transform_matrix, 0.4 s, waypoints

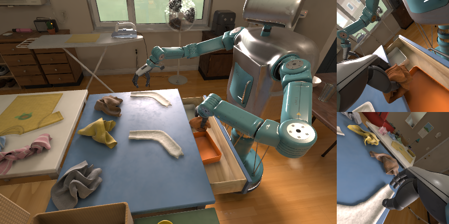R 682 -221 199, 8 2 -100, 98 17 9, 45, tips 15 17 124, 21 77 125, 4 77 125. L 409 170 182, 1 0 -100, -2 100 0, 11, tips 15 -33 124, 21 -59 126, 4 -58 125. Base. Camera 672 791 785, -12 -77 -63, -99 15 1
right matrix: -0.175 0.981 0.084 0.682 0.985 0.174 0.017 -0.221 0.002 0.086 -0.996 0.199; gripper: 0.045; thumb: 0.015 0.017 0.124; index: 0.021 0.077 0.125; middle: 0.004 0.077 0.125
left matrix: -1.000 -0.018 0.005 0.409 -0.018 1.000 0.002 0.170 -0.005 0.002 -1.000 0.182; gripper: 0.011; thumb: 0.015 -0.033 0.124; index: 0.021 -0.059 0.126; middle: 0.004 -0.058 0.125
base: 0.000 0.000 0.000

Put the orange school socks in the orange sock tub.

right middle: 0.004 0.076 0.125
left matrix: -0.995 -0.103 0.000 0.381 -0.103 0.995 0.000 0.198 0.000 0.000 -1.000 0.172; gripper: 0.009; thumb: 0.016 -0.034 0.124; index: 0.021 -0.059 0.125; middle: 0.004 -0.057 0.125
